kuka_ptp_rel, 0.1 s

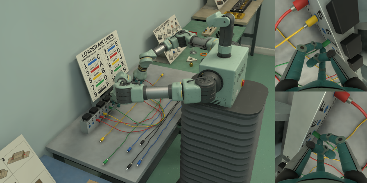R joints 87 27 -104 87 -135 77 46, 627 -135 52, 36 0 -93, -93 0 -36, 13, tips 0 28 100, 8 1 142, -8 1 142. L joints 87 28 -105 88 -134 76 47, 625 144 52, 36 0 -93, 93 0 36, 14, tips 0 -28 101, 7 0 142, -9 0 142. Torso joints 393. Base. Camera -312 1406 1160, 43 -72 -54, -87 -49 -5

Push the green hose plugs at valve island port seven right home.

R: PTP_REL {A1 0.01, A2 0.02, A3 0.00, A4 0.05, A5 -0.02, A6 0.01, A7 0.03}
R: GRIP(15.7)
L: PTP_REL {A1 0.01, A2 0.02, A3 0.00, A4 0.05, A5 -0.02, A6 0.01, A7 0.03}
L: GRIP(5.0)
L: SET_thumb({thumb_x 0.0, thumb_y 0.1, thumb_z -0.9})
L: SET_index({index_x 20.6, index_y -6.3, index_z 12.2})
L: SET_middle({middle_x -19.6, middle_y -5.9, middle_z 11.1})
